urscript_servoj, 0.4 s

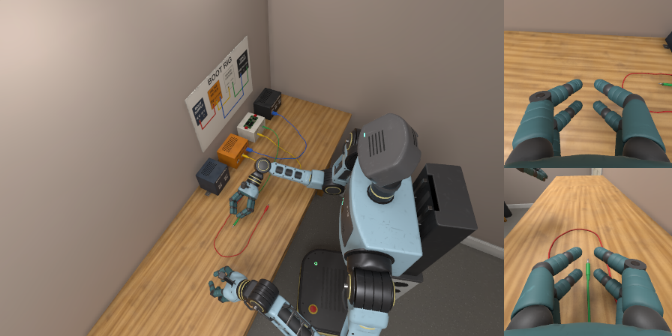R joints 7 3 0 100 62 -77 26, 510 -65 877, 35 84 -42, 92 -39 0, 15, tips 19 -16 132, 19 16 131, -19 16 131, -19 -17 131. L joints -3 35 -2 134 30 -71 103, 501 231 954, 76 -21 -61, -26 -97 0, 15, tips 19 16 131, 19 -15 131, -19 -16 131, -19 16 131. Torso joints 686. Base. Camera 260 455 1945, 18 -57 -80, -98 -19 -8
servoj([0.1251, 0.0601, -0.0036, 1.7484, 1.0825, -1.3439, 0.4565]) # right
rq_move(220) # right
set_thumb([0.019, -0.016, 0.132]) # right
set_index([0.019, 0.016, 0.131]) # right
set_middle([-0.019, 0.016, 0.131]) # right
set_ring([-0.019, -0.017, 0.131]) # right
servoj([-0.0495, 0.6034, -0.0297, 2.3461, 0.5237, -1.2376, 1.7933]) # left
rq_move(220) # left
set_thumb([0.019, 0.016, 0.131]) # left
set_index([0.019, -0.015, 0.131]) # left
set_middle([-0.019, -0.016, 0.131]) # left
set_ring([-0.019, 0.016, 0.131]) # left
set_torso([0.686])
set_base([0.000, 0.000, 0.0000])

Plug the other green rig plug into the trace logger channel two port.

servoj([0.0777, 0.0047, 0.0651, 1.5779, 1.2810, -1.2636, 0.1717]) # right
set_thumb([0.019, -0.015, 0.132]) # right
set_index([0.019, 0.015, 0.131]) # right
set_middle([-0.019, 0.016, 0.130]) # right
set_index([0.019, -0.016, 0.131]) # left
set_middle([-0.019, -0.017, 0.131]) # left
set_base([0.000, 0.000, 0.0002])
